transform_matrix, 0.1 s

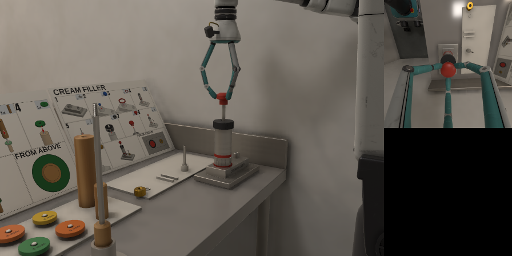R 483 -457 253, 0 0 -100, 86 -51 0, 35, tips 0 -23 198, 20 13 199, -21 12 199. Base. Camera 1 391 371, 56 -80 -22, -82 -57 0
matrix: 0.509 0.860 -0.002 0.483 0.860 -0.509 0.000 -0.457 -0.001 -0.002 -1.000 0.253; gripper: 0.035; thumb: 0.000 -0.023 0.198; index: 0.020 0.013 0.199; middle: -0.021 0.012 0.199
base: 0.000 0.000 0.000

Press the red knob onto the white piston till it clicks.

matrix: 0.582 0.813 -0.003 0.484 0.813 -0.582 0.001 -0.456 -0.001 -0.003 -1.000 0.245; gripper: 0.020; thumb: 0.000 -0.004 0.193; index: -0.007 -0.003 0.188; middle: 0.006 -0.002 0.189
